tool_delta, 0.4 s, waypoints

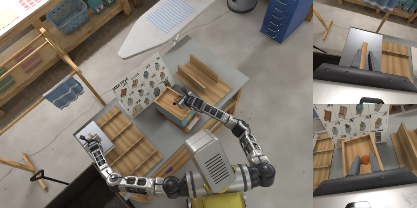R -102 1459 723, -56 65 52, 68 0 73, 27. L -704 1551 512, -48 69 54, 75 0 66, 20. Base. Camera 2486, -15 89 42, 99 16 0

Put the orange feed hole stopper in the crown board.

R493477523500501501490 L500500500 B500500500
